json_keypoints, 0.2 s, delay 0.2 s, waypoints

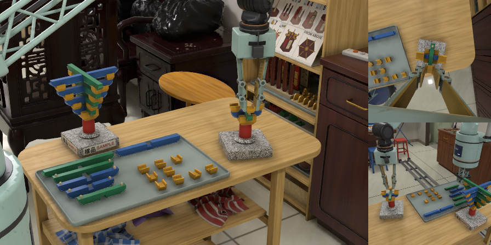R 961 337 189, -1 0 -100, 93 -36 -1, 27. Base. Camera -79 -1015 923, 46 78 -43, 86 -51 -1
{"arm": {"points": [962.2, 337.2, 309.1, 939.3, 345.6, 189.3, 983.2, 328.4, 189.0]}, "base": [0.0, 0.0, 0.000]}

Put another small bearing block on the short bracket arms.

{"arm": {"points": [961.4, 336.8, 297.1, 951.9, 340.6, 177.2, 970.6, 333.4, 177.1]}, "base": [-0.1, -0.4, 0.000]}
